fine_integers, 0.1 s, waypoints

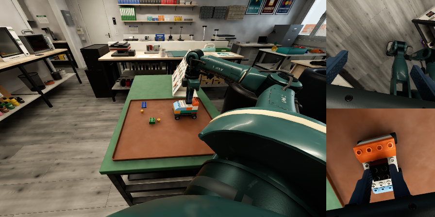R 364 -517 978, -1 -1 -100, -77 64 0, 30. L 271 332 1023, 1 0 -100, 1 -100 0, 110. Base. Head -44 37. Camera 92 -60 1299, 57 -55 -60, -69 -72 0
36406,-51686,97826,13361,-28323,26,3042,27125,33159,102267,31370,128,150,11000,0,0,0,-7661,6491

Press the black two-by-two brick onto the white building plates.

36422,-51643,97825,13460,-28271,-45,0,27112,33147,102335,31416,3,2,11000,25,26,-3,-7651,6491
